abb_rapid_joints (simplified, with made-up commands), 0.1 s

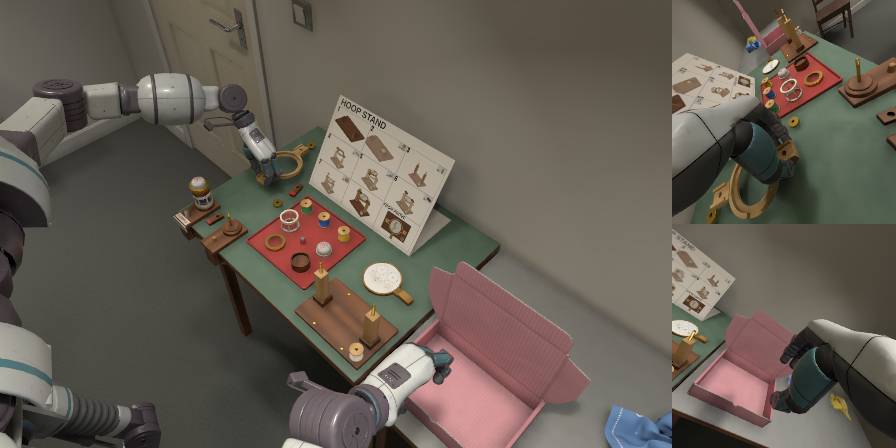R joints 69 78 -49 126 52 -48 34, 667 -324 324, 34 3 -94, 88 34 33, 56, tips 21 20 153, 30 96 155, 6 96 154. L joints 50 73 -43 81 113 -60 -74, 623 568 56, 2 1 -100, -46 89 0, 28, tips 22 -33 153, 33 -81 154, 9 -81 155. Torso joints 508. Base. Camera 429 -628 1164, 22 62 -75, 93 -36 -3
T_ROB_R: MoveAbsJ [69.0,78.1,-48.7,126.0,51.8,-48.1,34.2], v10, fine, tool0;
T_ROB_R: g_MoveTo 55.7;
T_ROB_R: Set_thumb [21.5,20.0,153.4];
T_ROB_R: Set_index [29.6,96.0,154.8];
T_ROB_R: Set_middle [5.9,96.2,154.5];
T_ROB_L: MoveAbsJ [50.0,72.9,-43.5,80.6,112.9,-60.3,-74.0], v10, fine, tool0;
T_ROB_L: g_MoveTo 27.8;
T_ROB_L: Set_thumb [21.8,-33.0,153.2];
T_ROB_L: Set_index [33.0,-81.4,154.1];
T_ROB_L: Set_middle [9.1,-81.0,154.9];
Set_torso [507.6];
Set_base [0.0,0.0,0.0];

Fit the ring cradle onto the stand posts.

T_ROB_R: g_MoveTo 55.4;
T_ROB_R: Set_thumb [21.5,20.2,153.4];
T_ROB_R: Set_index [29.6,96.2,154.8];
T_ROB_R: Set_middle [5.9,95.7,154.5];
T_ROB_L: MoveAbsJ [48.3,77.1,-43.2,91.5,108.6,-49.9,-61.8], v500, fine, tool0;
T_ROB_L: g_MoveTo 13.0;
T_ROB_L: Set_thumb [24.6,-63.6,143.2];
T_ROB_L: Set_index [31.3,-66.8,149.5];
T_ROB_L: Set_middle [7.8,-64.4,147.5];
